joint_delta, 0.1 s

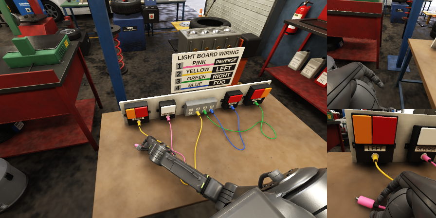R joints 6 15 -27 89 -13 -45 92, 544 -131 14, 38 46 -80, 77 -64 0, 10, tips 13 22 105, 13 53 106, 6 36 62, -8 34 56, -18 33 50. L joints -18 57 13 109 82 -59 28, 421 342 170, -10 -64 -76, -96 -14 24, 26, tips 12 -12 104, 13 -66 106, 5 -36 62, -8 -34 55, -18 -33 50. Torso joints 801. Base. Head -27 45. Camera 125 -35 694, 63 -32 -70, -46 -89 0

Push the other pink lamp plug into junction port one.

R506498493489493503510493t500505500i501494500m500500500l500500500 L501500500500500500500501t500500500i500499500m500500500r500500500l500500500 B500500500
